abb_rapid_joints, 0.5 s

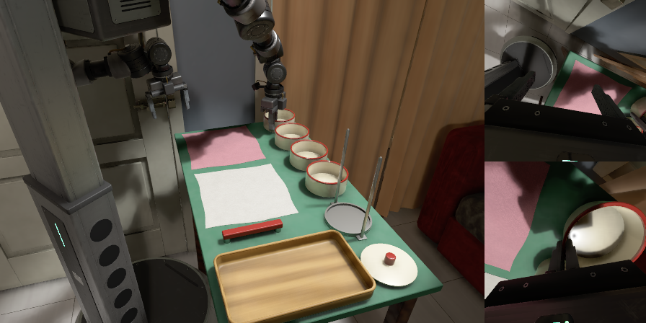R joints 61 -5 -128 21 -49 17 36, 582 -159 34, 0 0 -100, 99 11 0, 5. L joints -2 10 -42 114 13 -102 95, 331 106 121, 9 0 -100, 90 -42 8, 110. Torso joints 945. Base. Camera -404 -769 625, 67 51 -54, 60 -80 -1
T_ROB_R: MoveAbsJ [61.2,-4.8,-127.7,21.1,-49.1,17.4,35.8], vmax, fine, tool0;
T_ROB_R: g_MoveTo 4.9;
T_ROB_L: MoveAbsJ [-1.6,9.7,-42.1,113.5,12.7,-102.4,95.4], vmax, fine, tool0;
T_ROB_L: g_MoveTo 110.0;
Set_torso [944.7];
Set_base [0.0,0.0,0.0];

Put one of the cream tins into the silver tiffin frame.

T_ROB_R: MoveAbsJ [70.0,6.5,-113.2,47.5,-58.3,1.4,39.0], vmax, fine, tool0;
T_ROB_R: g_MoveTo 0.1;
T_ROB_L: MoveAbsJ [-1.7,9.6,-41.9,113.5,12.7,-102.4,95.2], vmax, fine, tool0;
Set_base [0.1,0.0,0.0];
